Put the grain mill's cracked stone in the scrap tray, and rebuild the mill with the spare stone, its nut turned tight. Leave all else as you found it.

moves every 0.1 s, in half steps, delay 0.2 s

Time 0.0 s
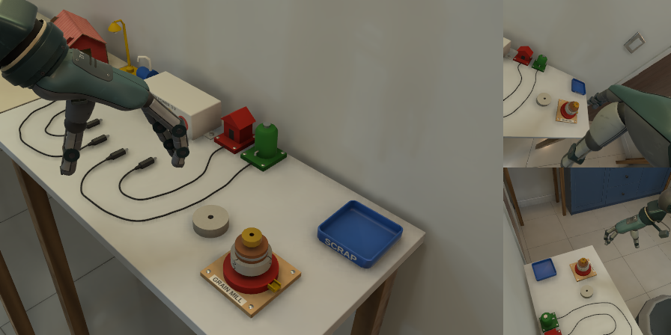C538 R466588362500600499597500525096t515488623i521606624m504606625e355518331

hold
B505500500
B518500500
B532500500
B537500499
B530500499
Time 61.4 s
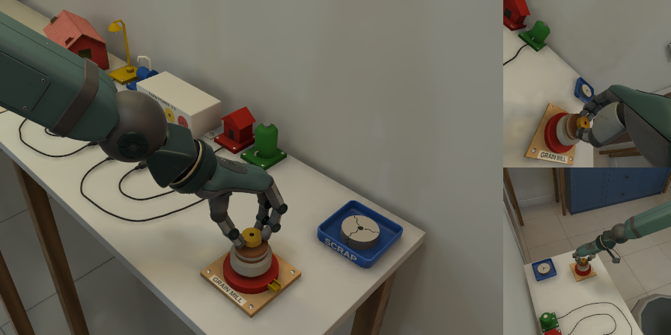C538 R502625371515598490590491542019t513530624i524563624m507566625e399527342

R504498494524530505500t509529487i497486495m501485493
R502500495523528504500t510527489i497488496m500487495
R500500496525528503500t510524491i497490497m499488496
R501500493524530501500t510522492i497491497
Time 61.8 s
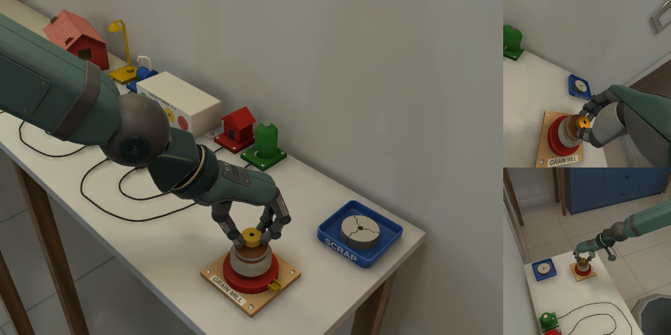C538 R502625370508600505598491519018t511531623i525563625m506565624e399527342

R501500493526528500500t511520493m500488496
R500502494525528498500i498491497m500489496
R499502492527528498500
R499502492526528496500t510523492i498489497m499488495
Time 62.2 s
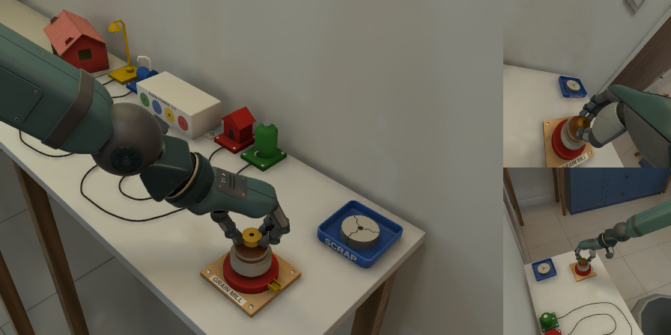C538 R502625370510597521600491497019t512530623i524564625m506565625e398526341

R499502492526526496500t511526490i497487496m499485494
R499502492516516498500t506528488i498486495m499484493
Rt503528488
hold
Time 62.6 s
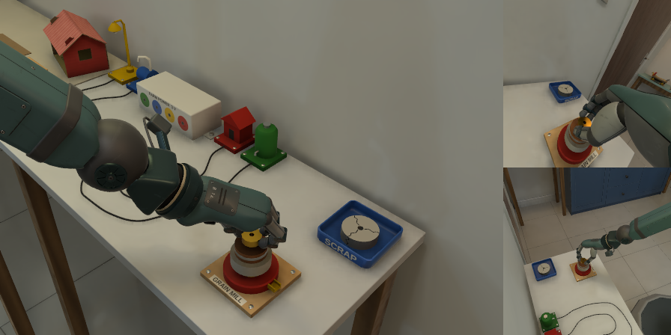C538 R503625370518591537597491476019t519531624i523564625m506566625e397526340

hold
Rt502515495i498493498m500492497
R500500494t500500499i499500500m500500501
R500496494t500498500i500502500m500502500
R498490496t500497500i500504500m500504500
R500470496t499490501i500510500m500511500
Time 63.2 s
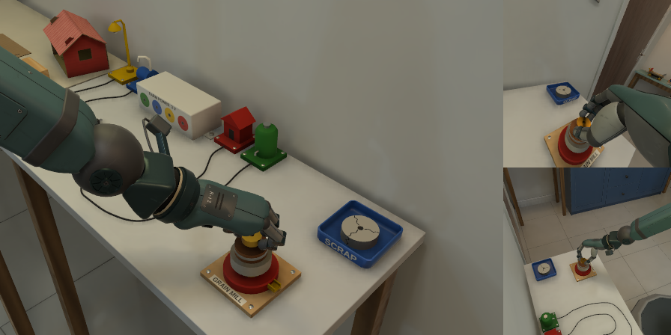C538 R503625370519590539596491473022t519529624i524565625m505566625e397526340

R501452493496498502500t498475500i500522500m500521500
R507444474486492503500t498478500i500520500m501519500
R514444455476486505500t498487500
R518456443471482508500
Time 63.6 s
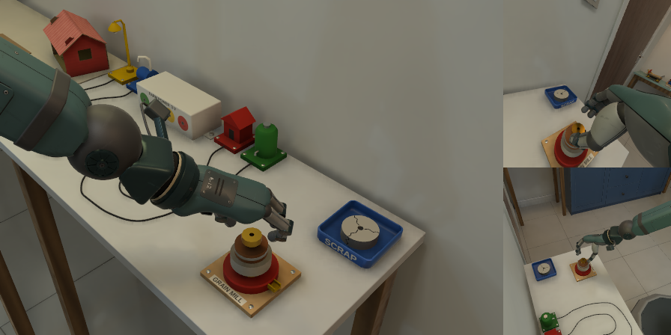C538 R503616367517592535597491476062t517508624i524585626m506585625e393524339

R520470438468480511500m500501500
R522476437468480511500
R520478438471480509500
R517480446476482510500
